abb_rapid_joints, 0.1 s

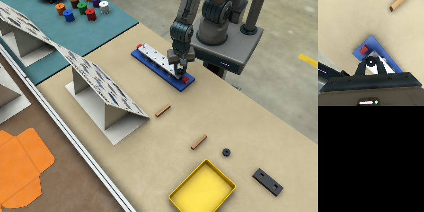R joints 7 10 6 137 -1 33 -40, 386 -10 68, 0 0 -100, 64 -77 0, 28. Torso joints 505. Base. Camera 1035 323 883, -45 -32 -83, -53 85 -4
MoveAbsJ [7.5,9.9,5.9,136.9,-1.4,33.1,-40.5], vmax, fine, tool0;
g_MoveTo 28.4;
Set_torso [505.0];
Set_base [0.0,0.0,0.0];

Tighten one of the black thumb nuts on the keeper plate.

MoveAbsJ [3.6,10.0,1.4,136.7,0.5,33.7,-14.1], vmax, fine, tool0;
g_MoveTo 0.0;
